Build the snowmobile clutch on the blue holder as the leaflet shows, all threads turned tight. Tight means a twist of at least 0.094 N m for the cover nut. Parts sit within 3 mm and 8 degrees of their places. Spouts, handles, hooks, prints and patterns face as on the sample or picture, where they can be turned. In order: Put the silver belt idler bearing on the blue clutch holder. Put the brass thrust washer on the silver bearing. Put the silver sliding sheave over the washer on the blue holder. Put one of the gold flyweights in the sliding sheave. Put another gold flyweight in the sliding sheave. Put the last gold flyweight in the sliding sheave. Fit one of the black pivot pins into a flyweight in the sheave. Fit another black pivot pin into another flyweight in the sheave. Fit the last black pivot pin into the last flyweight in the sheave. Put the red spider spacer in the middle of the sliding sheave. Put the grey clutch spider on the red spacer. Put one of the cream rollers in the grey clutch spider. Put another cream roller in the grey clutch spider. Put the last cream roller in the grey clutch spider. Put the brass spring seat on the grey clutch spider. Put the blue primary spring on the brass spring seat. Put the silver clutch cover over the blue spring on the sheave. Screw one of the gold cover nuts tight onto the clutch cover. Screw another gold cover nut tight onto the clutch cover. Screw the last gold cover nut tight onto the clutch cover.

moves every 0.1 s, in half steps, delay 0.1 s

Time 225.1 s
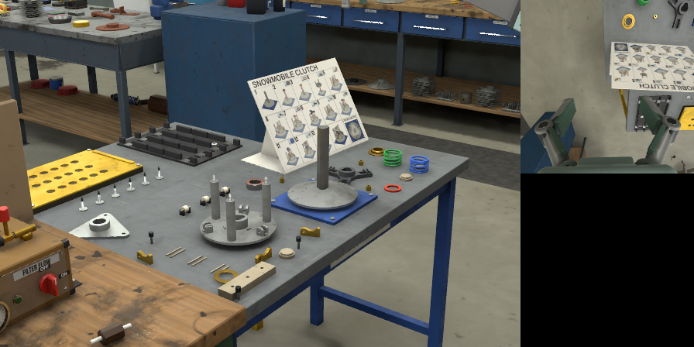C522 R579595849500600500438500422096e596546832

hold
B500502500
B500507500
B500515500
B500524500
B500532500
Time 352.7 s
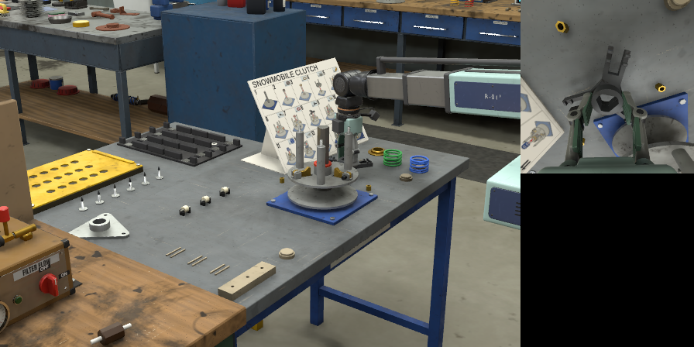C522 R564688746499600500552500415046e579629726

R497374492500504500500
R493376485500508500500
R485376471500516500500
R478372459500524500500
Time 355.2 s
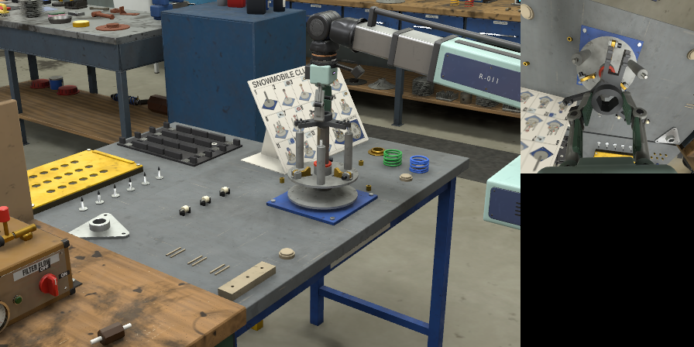C522 R543642703499600500460499408046e563589688

R500534500
R502552499
R500574500
R500592500
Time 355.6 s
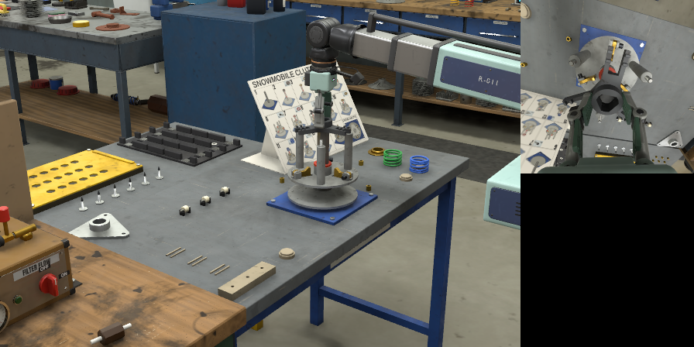C522 R543648704500600500460500408046e563593688

R500602500
R500588500
R500570500
R500546500
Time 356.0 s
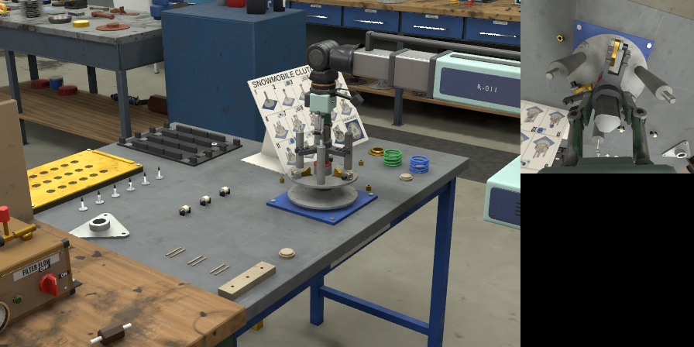C522 R543663704500600500460500408046e563606688

R502532499
R500518500
hold
hold
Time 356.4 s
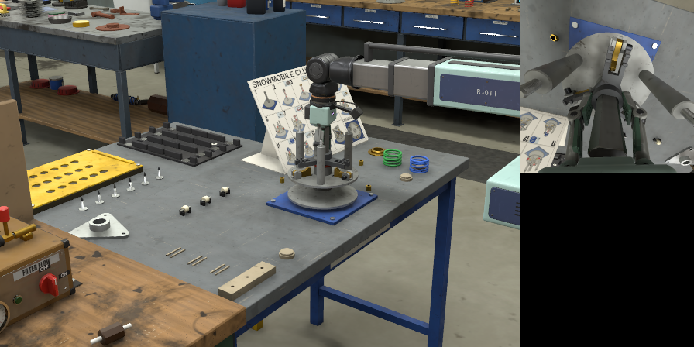C522 R543669704500600501460500408046e563612688

hold
R500502500500500500511
hold
hold
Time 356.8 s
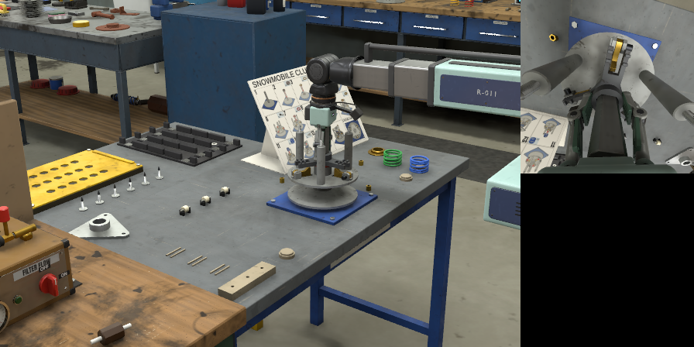C522 R543670704499600500460500408052e563612688

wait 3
R500490500
R500470500
R500440500
R500408500
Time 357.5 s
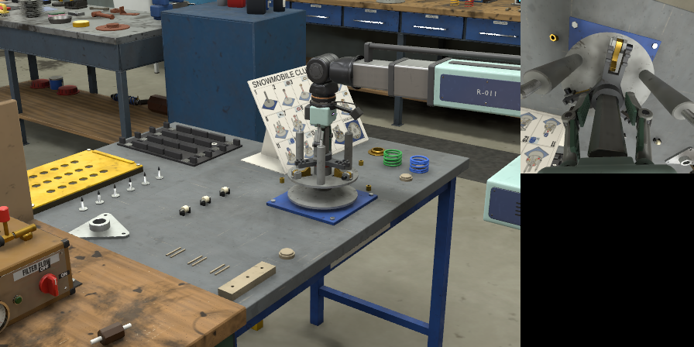C522 R543669704499600500460500408057e563611688

R497388500
R494382499
R489398499499502498500
R479424499
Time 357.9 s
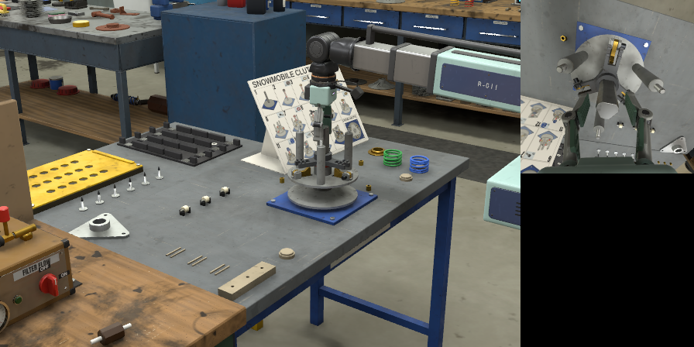C522 R543653704499600501460500408057e562598688

R462458499499504498500
R436490502500506500500
R407520501500510500500
R382544501500512500500
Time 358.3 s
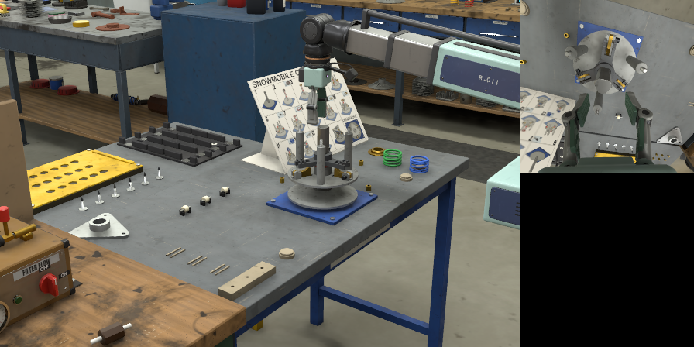C522 R538644703500600500459500409057e557590688

R363562500500512500500
R354574501500512500500
R352582501500514500500
R352588501500514500500
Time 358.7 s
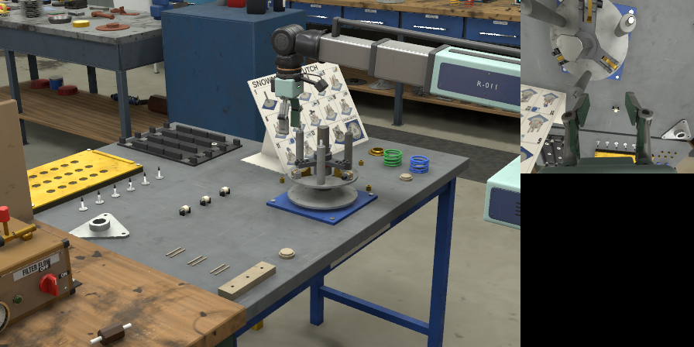C522 R518652704500600500453500412057e539597690

R356592500498514501500
R356594500500512503500
R359596501500512503500
R358598499501512502500
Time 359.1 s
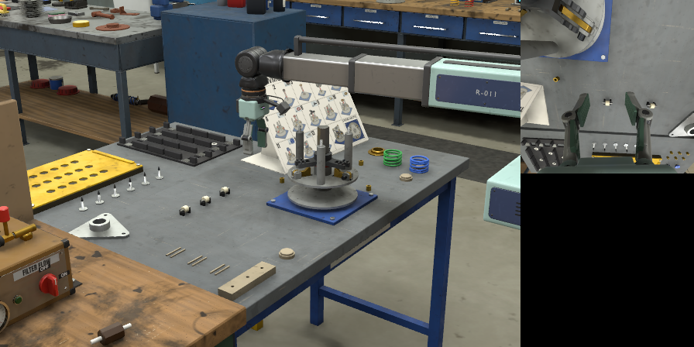C522 R495666704501600500446500416057e517609691

R363594500500512500500
R376588500500512500500
R396574500500510500500
R422558500500508500500
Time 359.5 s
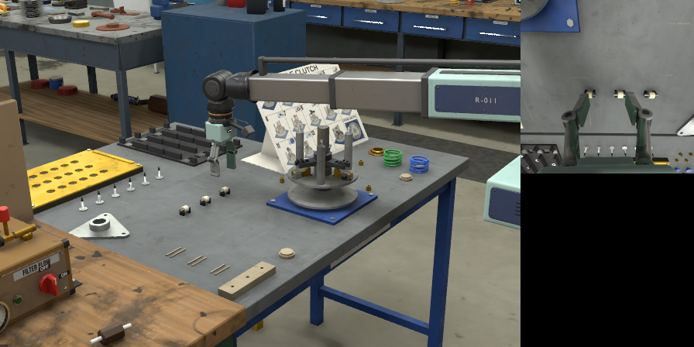C522 R474681704500600500441500419057e496622692

R447538500
hold
hold
hold
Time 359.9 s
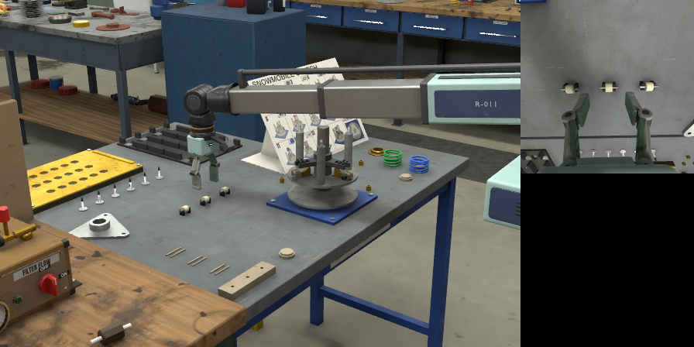C522 R463689704501600500438500421057e485629693

hold
R500518497501500502493
R500536497
R500552497500502500500
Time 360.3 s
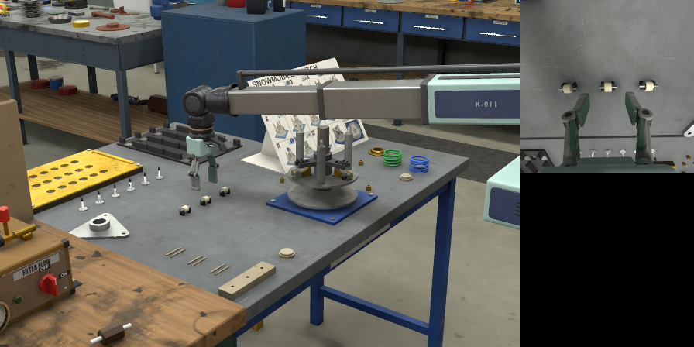C522 R463690704500600500438500421057e485629693

R499556498
R500548500
R502538499
hold
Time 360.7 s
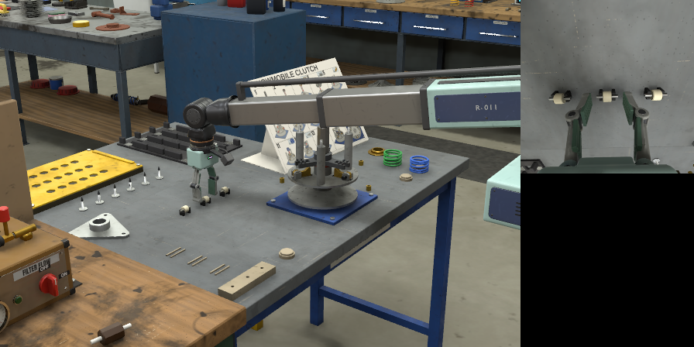C522 R463698703500600500438500422050e485637693

R500512500
hold
R500502500
hold
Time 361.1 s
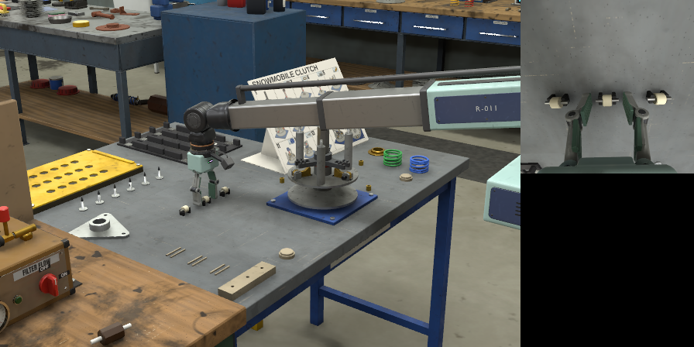C522 R463700703500600500438500422050e485639693

hold
R500500500500500500473
hold
hold
hold
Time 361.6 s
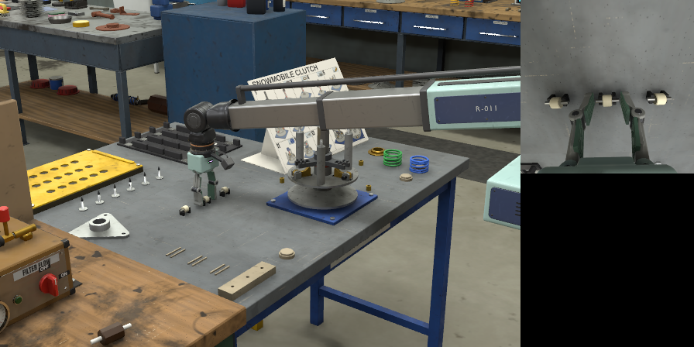C522 R463700703500600500438500422035e485639692

hold
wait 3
R500482500
R500460500
R500428500
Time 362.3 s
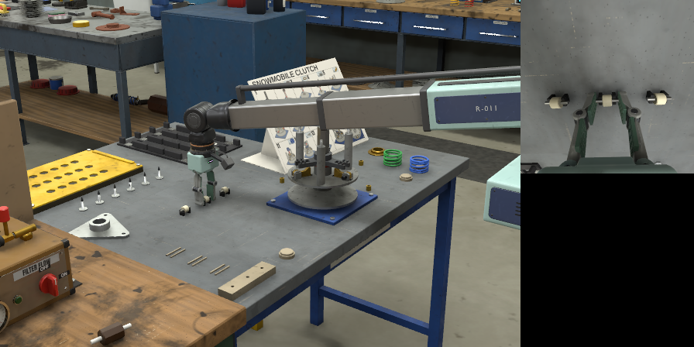C522 R463700703500600500438500422034e485639693

R500404500
R500386500
R504378499
R513376500
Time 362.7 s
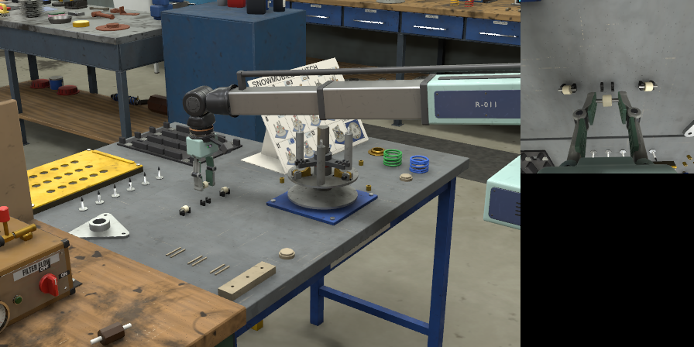C522 R463687703500600500438500422034e485628692

R526376500
R547380499
R568380500
R590380499
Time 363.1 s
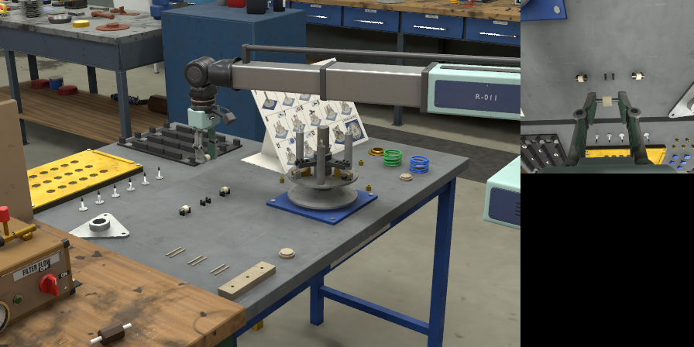C522 R466668703500600500438500422034e488610692

R604380498
R619384497
R629392496500500500500
R639414493
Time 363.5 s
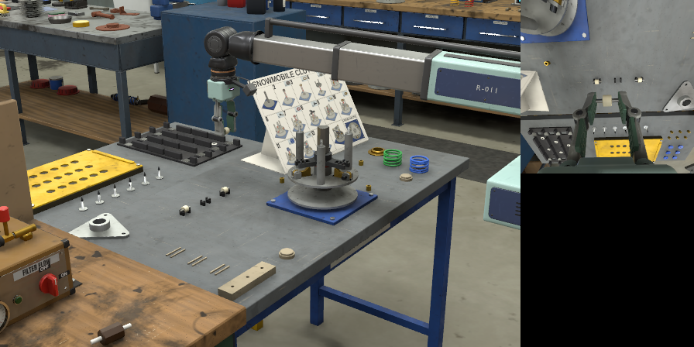C522 R481649703500600500438500422034e503594691

R649440491
R657472487
R662498484
R664514480
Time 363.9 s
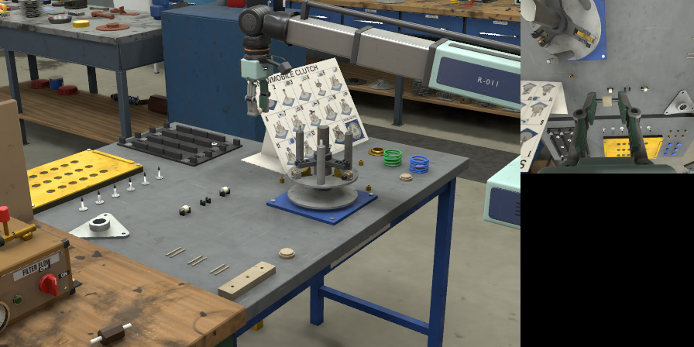C522 R504637702500600500438500422034e525584689

R666520475
R665522471
R660522468
R641522469
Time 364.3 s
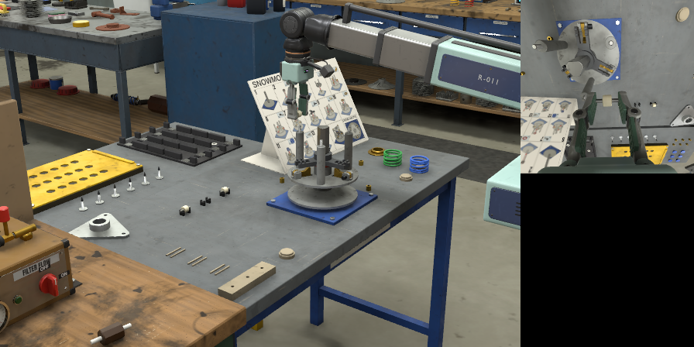C522 R529640699500600500438500422034e550586685

R620528473
R592550479
R569578487
R542604493
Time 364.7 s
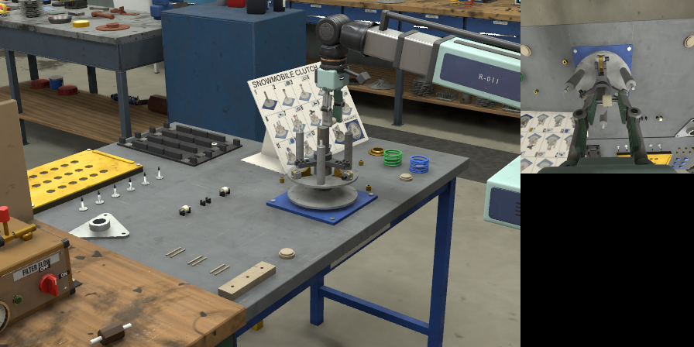C522 R550644694500600500438500422034e570591679

R524616499
R510602500
R504578502
R500546500
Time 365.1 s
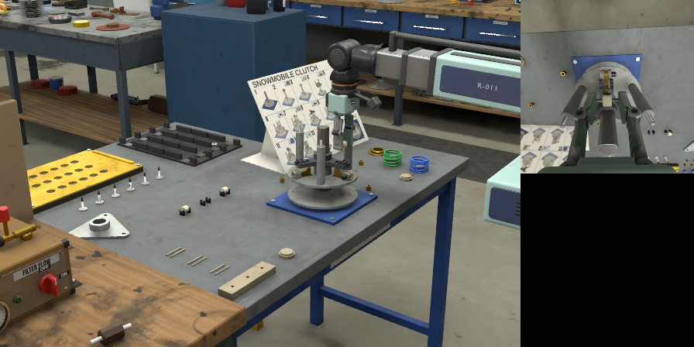C522 R555661693500600500438500422034e575604678

hold
R500508500
hold
hold
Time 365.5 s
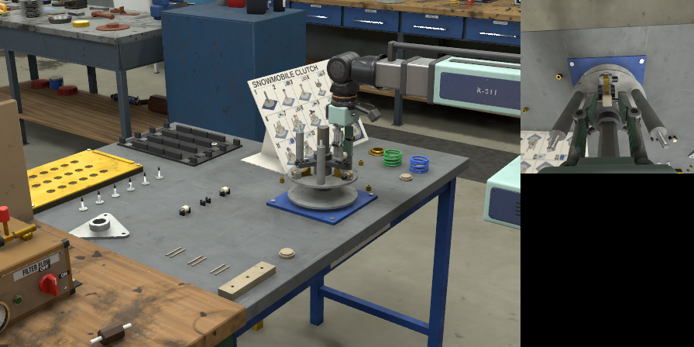C522 R555666693500600500438500422034e575609678

R501510502
R501520502500498500500
R501528502
R500526500
R500518500
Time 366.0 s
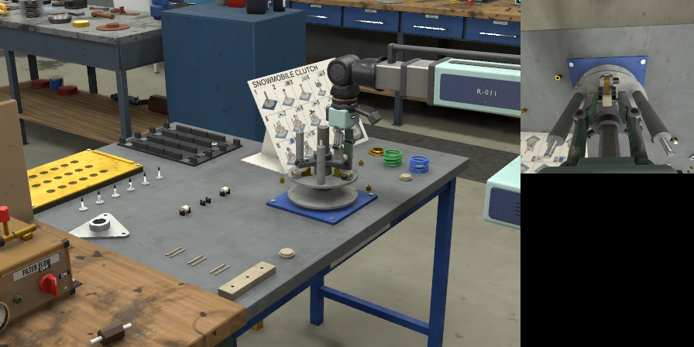C522 R556669694500600500438500421034e575611678

hold
hold
hold
R500500500500500500515
hold
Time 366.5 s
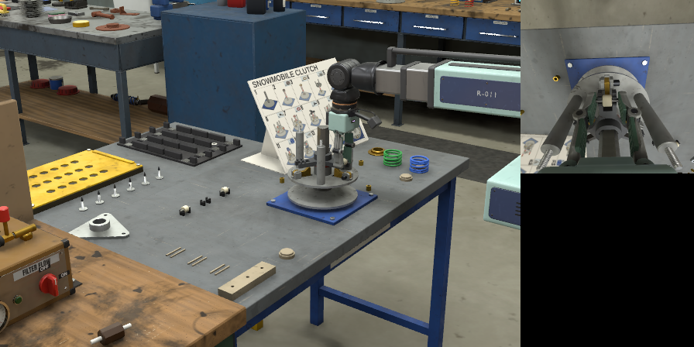C522 R556671694500600500438500421034e575613678

hold
hold
hold
hold
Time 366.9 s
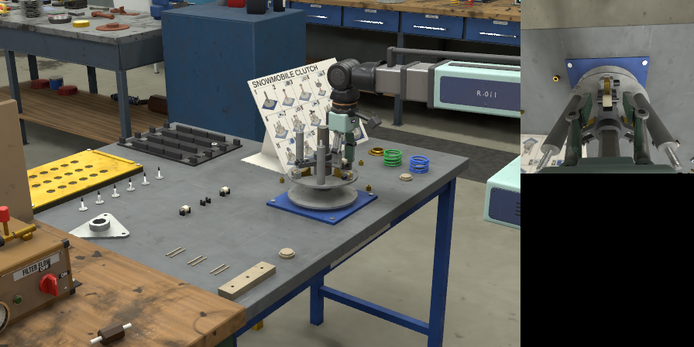C522 R556671694500600500438500421049e575613678

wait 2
R500498500
R500482500
R500460500
R500428500
R497400500
R490382503
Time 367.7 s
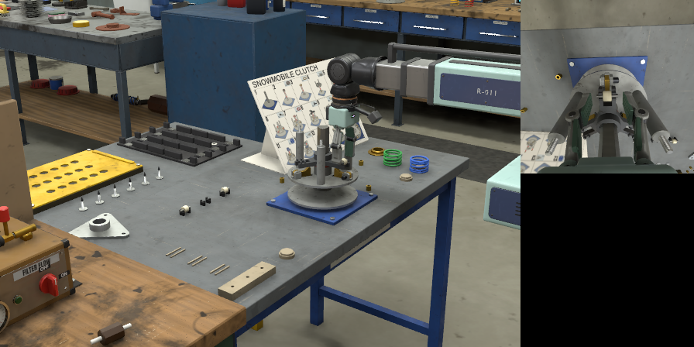C522 R556666694500600500438500421049e575609678

R478382507
R461406512
R442436520
R414470529
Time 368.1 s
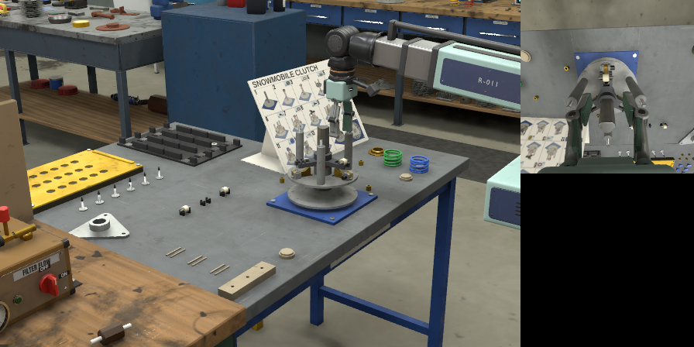C522 R553648694500600500438500421049e573594679

R389494536
R366516543
R355532544
R353550545
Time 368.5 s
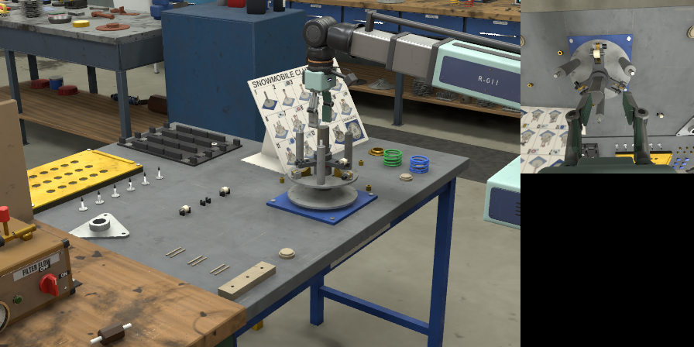C522 R538645699500600500438500421049e558591685

R354562547
R357576545
R363584545
R368592542
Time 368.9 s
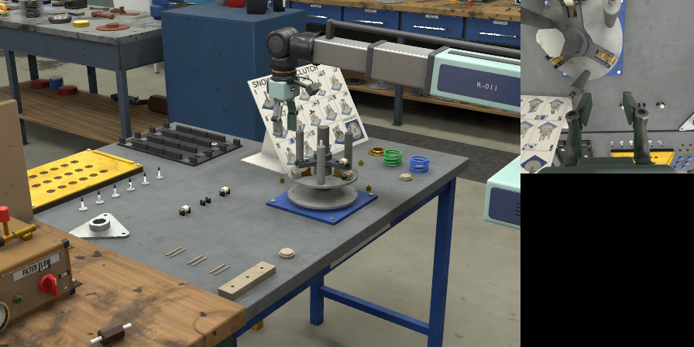C522 R515654706501600500438500421049e536598693

R374598540
R378604539
R383608538
R393604535
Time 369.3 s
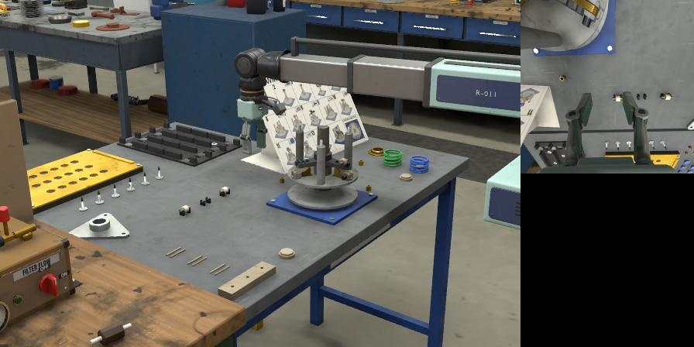C522 R495669713501600500438500421049e516611700

R408596528
R429578522
R448558515
R469534509
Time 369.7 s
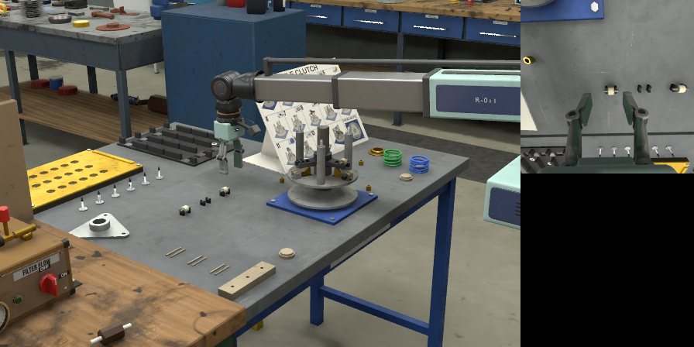C522 R479684718500600500438500421049e500625705

hold
hold
hold
hold
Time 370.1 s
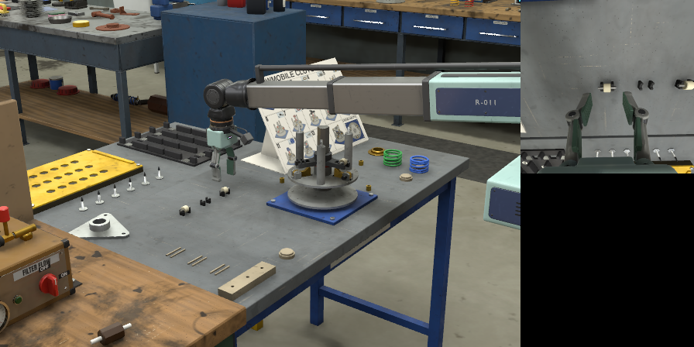C522 R475689719500600500438500421049e497629706

R500518500
R500536500498502501500
R498552501
R498556501
R500550503
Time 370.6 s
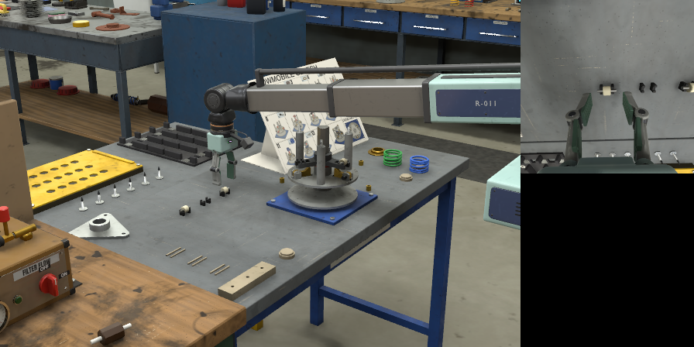C522 R475693719500600500438500422049e497633706

R500538500
R500522500
hold
hold
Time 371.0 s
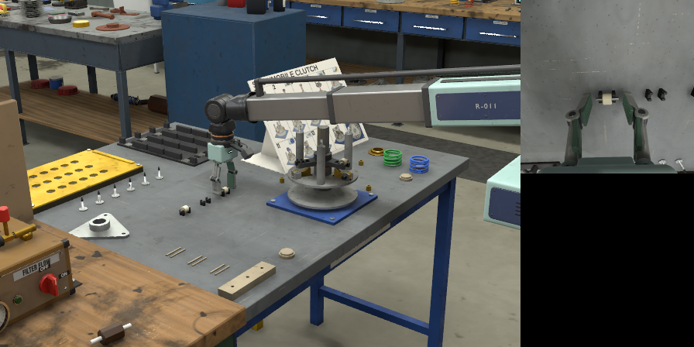C522 R475699719500600499438499422049e497639707

R500502500
hold
hold
R500500500500500500473
hold
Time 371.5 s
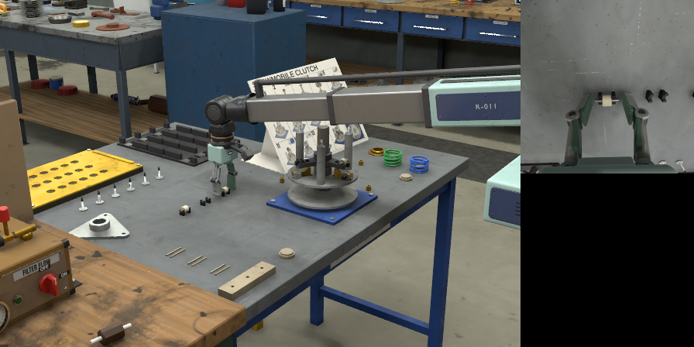C522 R475700719500600499438499422049e497639707

hold
hold
hold
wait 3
R501480502
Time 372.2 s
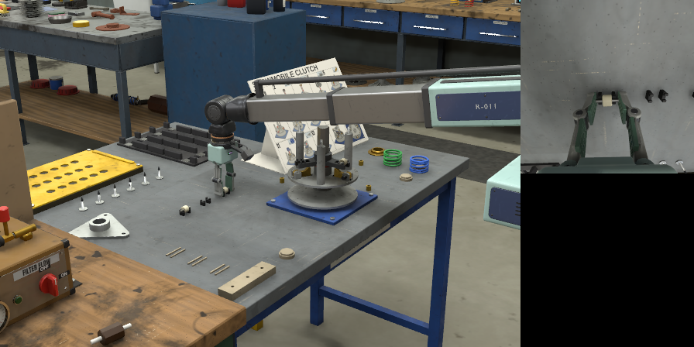C522 R475700719500600499438499422034e497639707

R501458504500496500500
R501432512500486500500
R503414523500472500500
R507402538500450500500
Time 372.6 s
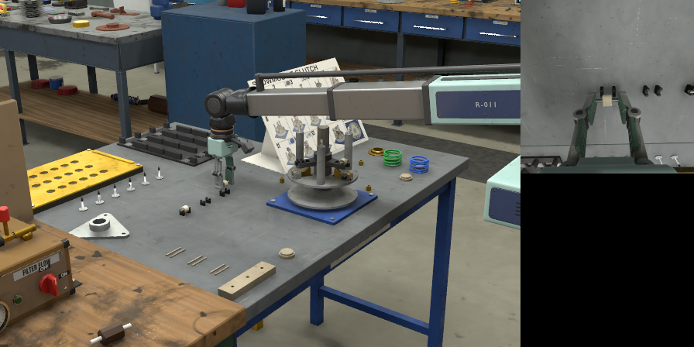C522 R475694720499600499440499420034e497635707

R516396551500428500500
R536392556502404499500
R557394554502388499500
R586404542503378500500
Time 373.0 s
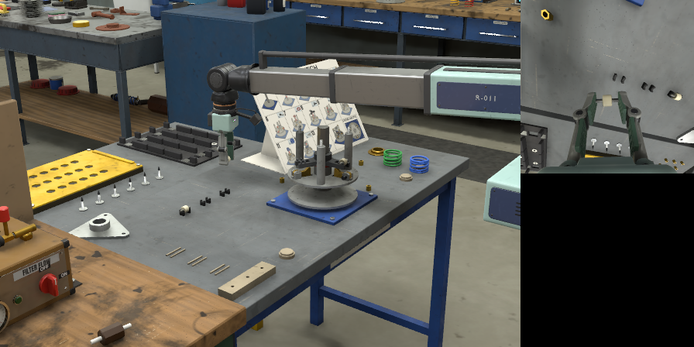C522 R478677727500600500475500403034e499621713

R608418528500374500500
R634438510500372500500
R652456494500374500500
R665474478500380500500
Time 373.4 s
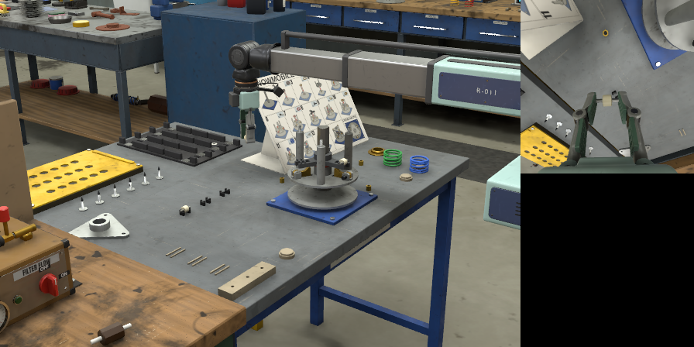C522 R495665732500600500541500409034e513609717

R671490469500388500500
R669504460502400499500
R665512455502410499500
R650518455502422499500
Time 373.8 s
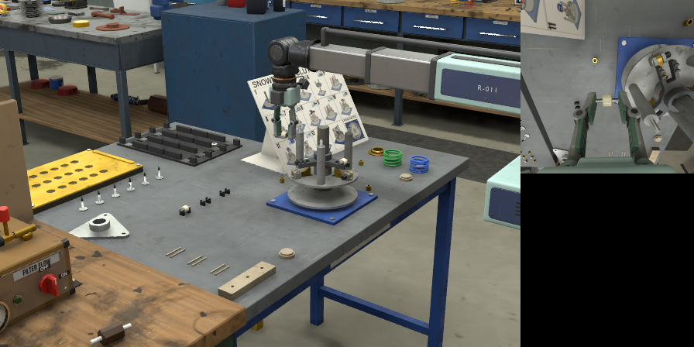C522 R522663727499600500585500448034e538606712

R629520458500436500500
R598518467499452498500
R572514475499466498500
R542508485
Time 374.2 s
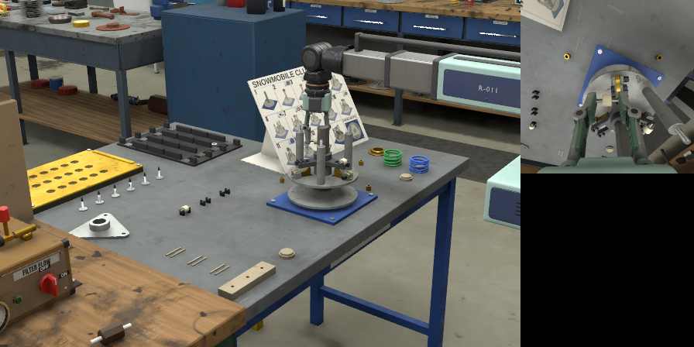C522 R542666721499600500598501479034e559608704

R521504494500490500500
hold
hold
hold
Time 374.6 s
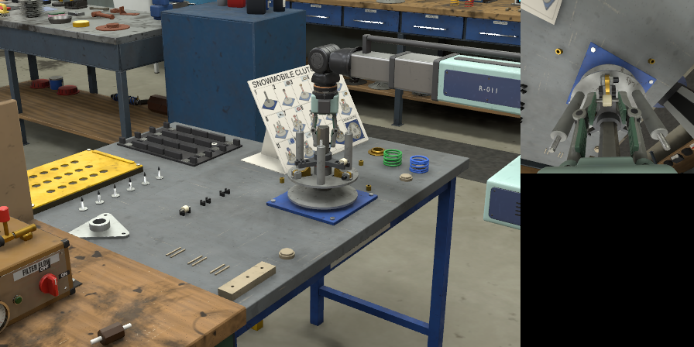C522 R545667720500600500599500486034e564609703

R500510497
R500520497
R500526497499500498500
R500526500
hold
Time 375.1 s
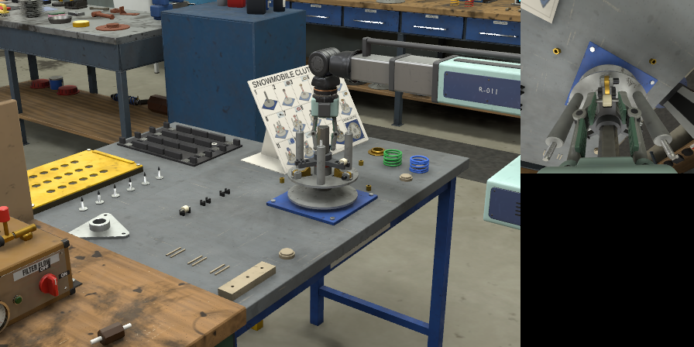C522 R545669719500600500599500486034e564611702

hold
hold
hold
R500500500500500500515
hold
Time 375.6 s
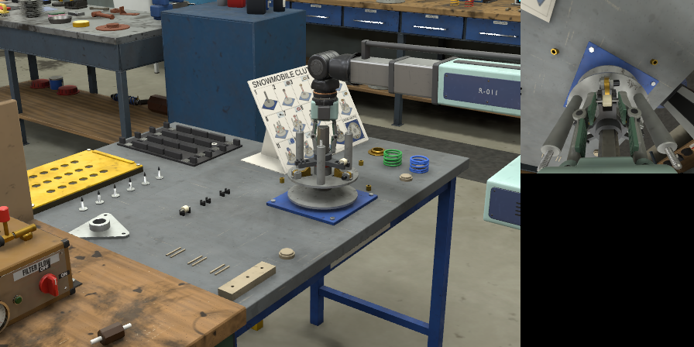C522 R545671719500600499599500486034e563613703

hold
hold
hold
hold
